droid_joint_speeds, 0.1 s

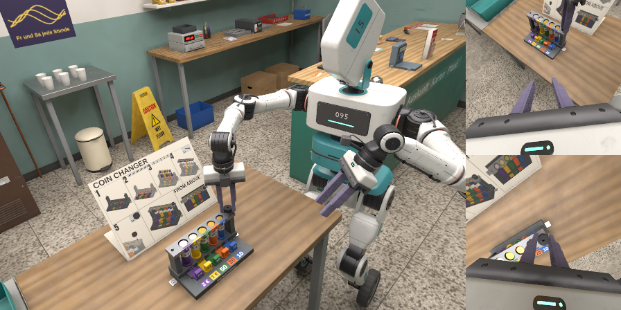R joints 100 15 -98 45 -79 93 165, 618 -170 149, -1 0 -100, -71 70 0, 28. L joints 80 46 -54 106 -95 85 8, 528 128 246, 39 -43 -82, -75 -66 -1, 45. Torso joints 310. Base. Camera 1215 419 878, -63 -57 -53, -64 76 -6

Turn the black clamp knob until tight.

[-0.03, -0.06, -0.01, -0.13, 0.00, 0.02, -0.07, 0.70, 0.00, 0.00, 0.00, -0.01, 0.00, 0.00, -0.01, 0.65, 0.000, 0.000, 0.000, 0.00]
